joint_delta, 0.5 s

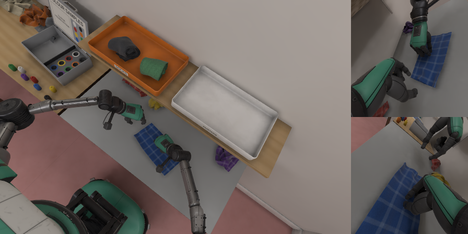R joints 81 40 -93 85 107 -41 -47, 533 -57 17, 3 7 -100, 23 97 8, 1, tips 15 32 125, 17 51 126, 6 44 75, -10 40 67, -21 39 60. L joints 68 46 -64 99 76 -57 -10, 544 95 105, 2 -3 -100, -57 82 -3, 25, tips 15 -19 124, 15 -74 125, 7 -44 75, -10 -40 66, -22 -39 59. Torso joints 220. Base. Camera 322 -179 978, 38 15 -91, 58 -81 11

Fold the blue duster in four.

R478509516500520514468499t500509500i501496498m500500500r500500500l500500500 L500499500498501500499501t500500500i500500500m500500500r500500500l500500500 B500500500
